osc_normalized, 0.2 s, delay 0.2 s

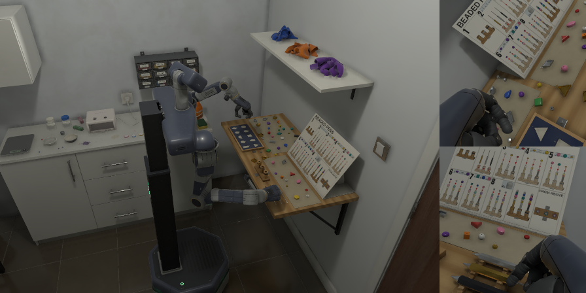R 414 -239 897, 27 50 -82, 95 -1 31, 8, tips 15 30 124, 15 63 126, 6 44 75, -10 40 66, -22 39 59. L 441 260 1064, 0 0 -100, -87 50 0, 13, tips 17 -27 107, 17 -67 108, 6 -43 74, -10 -40 66, -21 -39 59. Base. Camera -193 -1367 2062, 24 79 -57, 96 -29 0

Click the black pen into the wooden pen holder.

[0.007, 0.009, -0.015, 0.000, 0.000, 0.000, 0.84, 0.000, 0.000, 0.000, 0.000, 0.000, 0.000, 0.000, 0.000, 0.000, 0.000, 0.000, 0.000, 0.000, 0.000, 0.000, 0.000, 0.000, 0.000, 0.000, 0.000, 0.000, 0.74, 0.000, 0.000, 0.000, 0.000, 0.000, 0.000, 0.000, 0.000, 0.000, 0.000, 0.000, 0.000, 0.000, 0.000, 0.000, 0.000, 0.000, 0.000]
